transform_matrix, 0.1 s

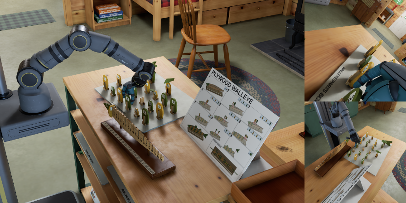R 468 -58 62, -12 -2 -99, -16 99 0, 36, tips 13 6 104, 13 73 105, 5 36 63. Base. Camera -118 -1549 1059, 36 76 -53, 90 -43 0
matrix: -0.980 -0.156 -0.122 0.468 -0.154 0.988 -0.020 -0.058 0.124 -0.001 -0.992 0.062; gripper: 0.036; thumb: 0.013 0.006 0.104; index: 0.013 0.073 0.105; middle: 0.005 0.036 0.063
base: 0.000 0.000 0.000

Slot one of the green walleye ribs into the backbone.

matrix: -0.980 -0.156 -0.120 0.468 -0.154 0.988 -0.021 -0.058 0.122 -0.002 -0.993 0.061; thumb: 0.013 0.008 0.104; index: 0.013 0.072 0.105; middle: 0.005 0.037 0.063
